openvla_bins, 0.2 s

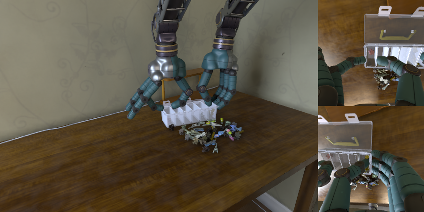R 247 -22 943, -8 94 34, 96 -2 28, 4, tips 0 -19 232, 37 13 235, 0 13 235, -37 13 235. L 37 13 887, 3 89 45, 96 -15 23, 34, tips 0 33 208, 37 -164 207, 0 -30 210, -37 -164 206. Camera 425, -5 -92 -38

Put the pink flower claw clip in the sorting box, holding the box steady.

128 128 128 128 128 128 0 128 128 128 128 129 129 128 129 129 128 129 129 129 126 127 128 128 128 43 128 128 128 128 128 128 128 128 128 128 128 128
